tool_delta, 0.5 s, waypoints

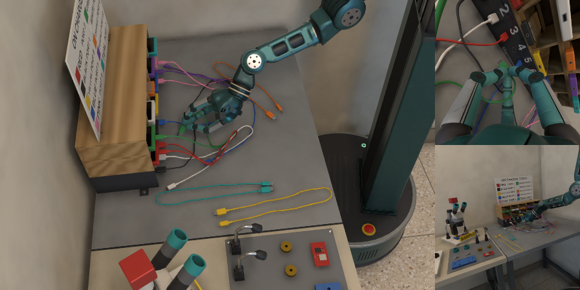R -139 998 877, -88 47 -9, -32 -43 84, 3, tips 0 -9 153, 9 5 154, -8 5 153. Base. Camera 1058, -5 78 62, 100 6 0

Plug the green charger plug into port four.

R451531421490501505497t500500499i498499499m501499500 B500500500
